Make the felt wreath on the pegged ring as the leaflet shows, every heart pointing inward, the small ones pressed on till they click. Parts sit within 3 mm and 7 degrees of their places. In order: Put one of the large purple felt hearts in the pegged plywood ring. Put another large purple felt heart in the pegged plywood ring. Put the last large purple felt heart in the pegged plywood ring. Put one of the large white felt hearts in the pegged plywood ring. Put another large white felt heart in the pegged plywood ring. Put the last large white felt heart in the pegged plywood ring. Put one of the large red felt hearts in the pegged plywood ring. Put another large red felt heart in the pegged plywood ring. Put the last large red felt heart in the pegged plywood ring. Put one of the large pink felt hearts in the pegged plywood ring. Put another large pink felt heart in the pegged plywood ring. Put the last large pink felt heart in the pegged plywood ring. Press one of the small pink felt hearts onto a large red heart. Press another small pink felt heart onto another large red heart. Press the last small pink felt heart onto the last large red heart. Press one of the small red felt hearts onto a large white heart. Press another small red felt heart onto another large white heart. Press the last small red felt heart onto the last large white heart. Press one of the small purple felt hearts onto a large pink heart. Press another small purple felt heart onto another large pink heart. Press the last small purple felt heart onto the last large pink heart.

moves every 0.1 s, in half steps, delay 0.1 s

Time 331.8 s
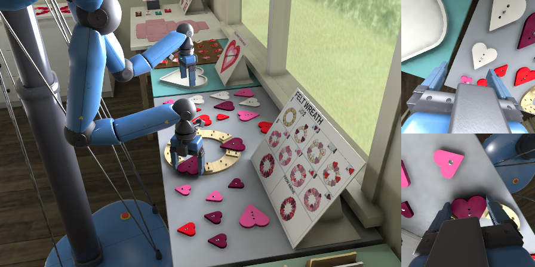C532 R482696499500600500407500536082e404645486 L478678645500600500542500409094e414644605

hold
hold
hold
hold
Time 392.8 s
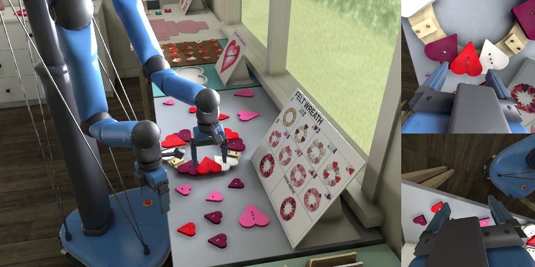C532 R460685449500600500436500577090e410650507 L502686503500600500600500510090e455630568

L540492597500548500500
L547500609500554500500
L546502612500556500500
L546502612500556500500
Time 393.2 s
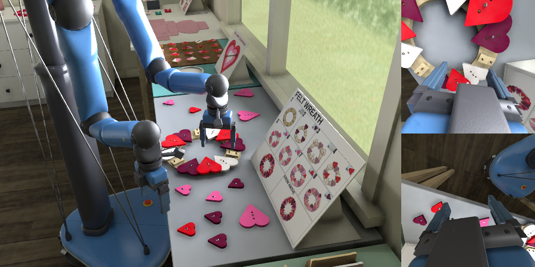C532 R460685449500600500436500577090e410650507 L511685526500600499596500470094e454638582

L545500610502554499500
L545500610503554501500
L546500612503556501500
L548500611502556499500
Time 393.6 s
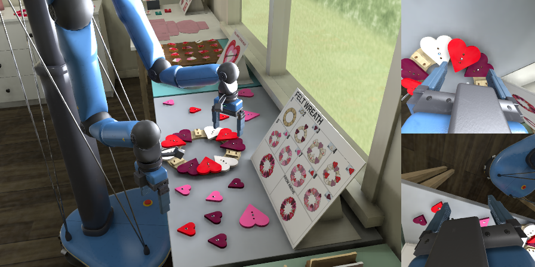C532 R460685449500600500436500577090e410650507 L521685551500600500575500433094e455641593

L545500610500554500500
L545500610500554500500
L545502610502556499500
L547510609502556499500
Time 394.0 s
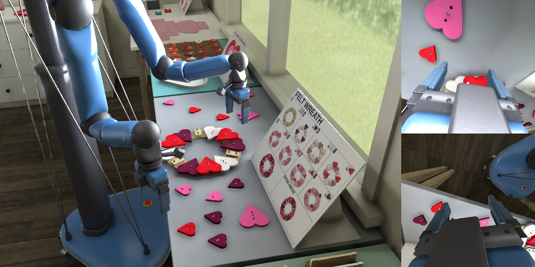C532 R460685449500600500436500577090e410650507 L531685576500600499540500408094e457642601

L545518606502552499500
L533522578502540499500
L520522546502524499500
L509516520502512499500
